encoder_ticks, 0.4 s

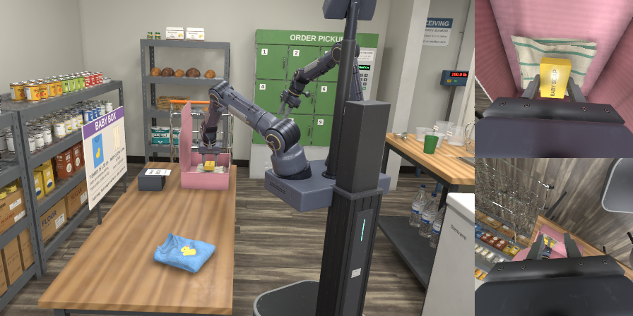R joints -78 36 -76 106 -143 -49 72, 463 -66 331, 32 25 -91, -94 -3 -34, 40. L joints 17 60 9 71 -30 40 -21, 622 271 52, 18 -10 -98, 46 89 -1, 52. Torso joints 586. Base. Camera -1068 996 666, 84 -45 -30, -46 -89 4
1165,2458,1187,3253,417,1485,2869,40,2239,2729,2150,2852,1704,2498,1812,52,586,0,0,2048

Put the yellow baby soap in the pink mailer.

1165,2458,1187,3253,417,1485,2869,40,2243,2753,2143,2844,1701,2480,1810,49,586,0,0,2048
